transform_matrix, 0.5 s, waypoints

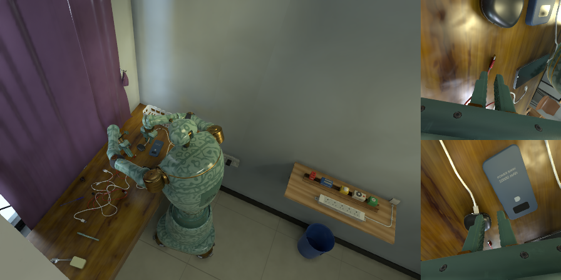R 492 -31 334, -2 8 -100, -97 -24 0, 22. L 508 120 290, -61 -12 -78, -77 -16 62, 13. Base. Camera -570 743 2120, 35 -50 -80, -71 -69 12
right matrix: 0.236 -0.972 -0.016 0.492 -0.968 -0.237 0.085 -0.031 -0.086 -0.005 -0.996 0.334; gripper: 0.022
left matrix: 0.202 -0.767 -0.609 0.508 -0.979 -0.161 -0.122 0.120 -0.005 0.621 -0.784 0.290; gripper: 0.013
base: 0.000 0.000 0.000

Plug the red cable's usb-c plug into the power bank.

right matrix: 0.236 -0.972 -0.016 0.492 -0.968 -0.237 0.084 -0.031 -0.086 -0.005 -0.996 0.335
left matrix: 0.259 -0.960 -0.108 0.496 -0.966 -0.257 -0.032 0.107 0.003 0.113 -0.994 0.298; gripper: 0.024
